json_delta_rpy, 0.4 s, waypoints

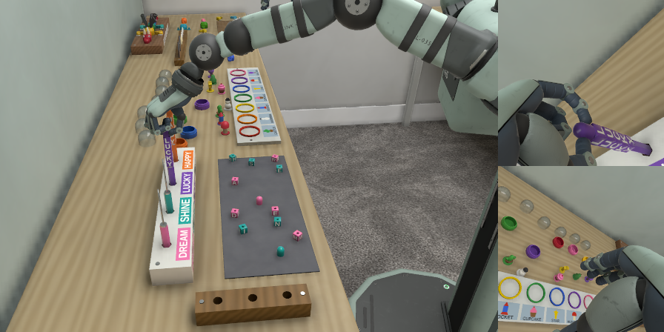R 546 -266 330, 0 0 -100, 97 -26 0, 81, tips 13 -10 103, 18 89 104, 3 90 105, -11 90 102. L 710 206 165, 0 0 -100, -87 -50 0, 1, tips 8 -29 90, 21 -48 92, 5 -37 60, -9 -34 53. Base. Camera 361 940 600, 19 -82 -54, -98 -22 -1

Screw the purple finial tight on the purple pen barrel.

{"right": {"position": {"x": 0.1, "y": 0.3, "z": 0.0}, "rotation": {"roll": -0.1, "pitch": 0.0, "yaw": 0.0}}, "left": {"position": {"x": -0.1, "y": 0.4, "z": -0.6}, "rotation": {"roll": 0.0, "pitch": 0.1, "yaw": 0.0}, "grip": 0.07, "thumb": {"thumb_x": -2.8, "thumb_y": 2.9, "thumb_z": 0.0}, "index": {"index_x": 3.4, "index_y": -3.6, "index_z": -0.1}, "middle": {"middle_x": 0.0, "middle_y": 0.0, "middle_z": 0.1}, "ring": {"ring_x": 0.0, "ring_y": 0.0, "ring_z": -0.3}}, "base": {"forward": 0.1, "left": 0.0, "turn_left": 0.0}}
